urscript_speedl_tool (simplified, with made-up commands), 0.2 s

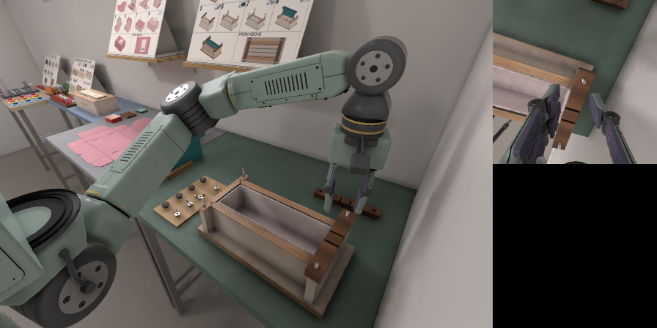R 172 312 338, -2 100 -2, 93 1 -36, 40. Base. Camera 478, -3 54 84, 100 5 0

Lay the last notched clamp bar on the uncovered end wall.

speedl(in_tool([0.238, 0.045, 0.009, 0.02, -0.02, -1.47]), a=5)
rq_move(169)
set_base([0.000, 0.000, 0.00])
